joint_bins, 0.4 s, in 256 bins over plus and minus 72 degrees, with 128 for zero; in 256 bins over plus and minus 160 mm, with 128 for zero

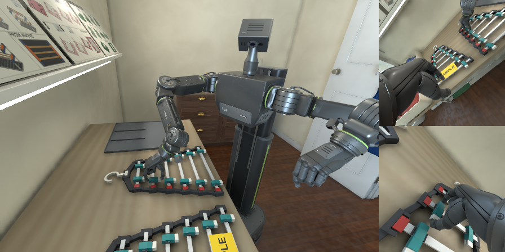R joints 93 9 -118 84 58 -75 115, 575 -23 27, 0 0 -100, 89 -47 0, 31, tips 12 8 105, 12 66 105, 6 38 53, -9 36 47, -18 35 43. L joints 100 104 -84 119 105 -69 -16, 382 414 223, 0 0 -100, -86 50 0, 14, tips 12 -21 105, 13 -58 105, 6 -36 62, -8 -34 55, -18 -33 50. Torso joints 692. Base. Camera 823 479 523, -59 -69 -42, -77 63 4

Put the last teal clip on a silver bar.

128 128 128 128 128 128 128 120 128 125 128 128 134 128 128 127 133 128 127 131 128 127 130 128 128 128 128 128 128 128 43 128 128 128 128 128 128 128 128 128 128 128 128 128 128 128 128 128 128 128
